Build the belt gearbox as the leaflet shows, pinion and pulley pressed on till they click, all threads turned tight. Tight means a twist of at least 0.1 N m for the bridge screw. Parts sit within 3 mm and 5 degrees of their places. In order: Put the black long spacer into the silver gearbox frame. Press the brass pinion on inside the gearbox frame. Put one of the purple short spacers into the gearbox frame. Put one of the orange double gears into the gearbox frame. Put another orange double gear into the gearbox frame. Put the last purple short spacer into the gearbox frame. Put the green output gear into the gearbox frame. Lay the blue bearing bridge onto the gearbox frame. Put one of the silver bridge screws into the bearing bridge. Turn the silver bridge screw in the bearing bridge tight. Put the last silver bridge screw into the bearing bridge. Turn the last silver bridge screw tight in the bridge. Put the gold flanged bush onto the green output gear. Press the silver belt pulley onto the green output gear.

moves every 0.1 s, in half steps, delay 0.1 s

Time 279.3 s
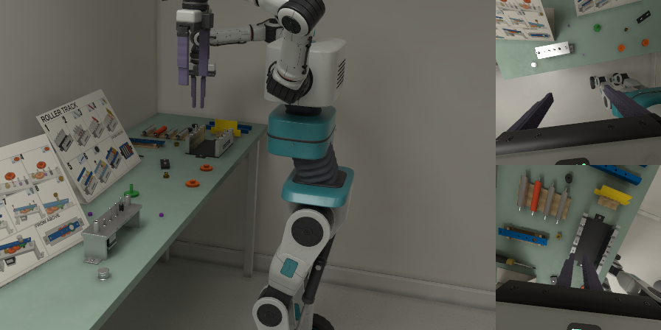C520 R455642802500600500600500494020e527568822 L468579618500600500527500596128e531530581

hold
hold
Le494506493
hold
hold
hold
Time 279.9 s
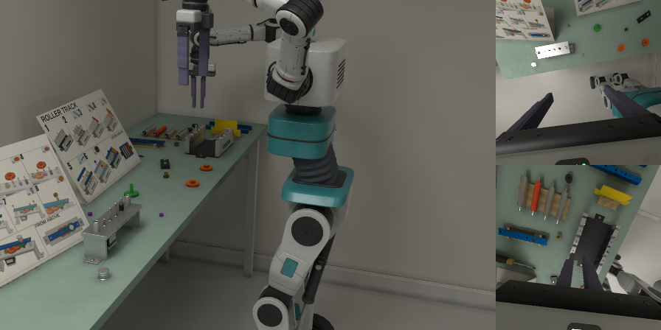C520 R455642802500600500600500494020e527568822 L469579617500600500527500596128e530531580

hold
Le495506496
hold
Le493508495
hold
hold
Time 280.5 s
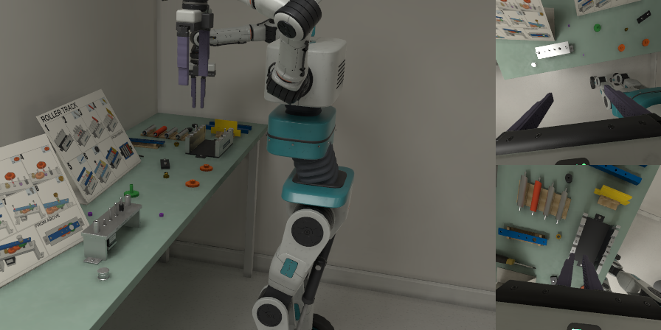C520 R455643802500600500600500494020e527568822 L468579618500600500527500596128e529532579

hold
hold
hold
Le494506493
hold
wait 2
